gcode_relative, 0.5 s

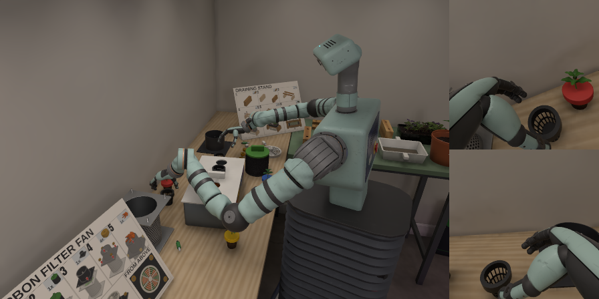R 600 -178 97, 8 75 -66, 99 -10 0, 67, tips 13 0 104, 18 79 105, 3 79 105. L 624 261 91, 15 -27 -95, -87 -50 0, 72, tips 12 3 104, 20 -81 105, 6 -81 105. Base. Camera -124 1075 829, 45 -76 -47, -87 -50 -1

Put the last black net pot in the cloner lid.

T1 G91 G1 X0.0 Y0.0 Z0.0 A0.0 B0.0 C0.0 S67.1
T2 G91 G1 X4.5 Y-8.7 Z-30.6 A0.3 B-0.3 C0.0 S72.0
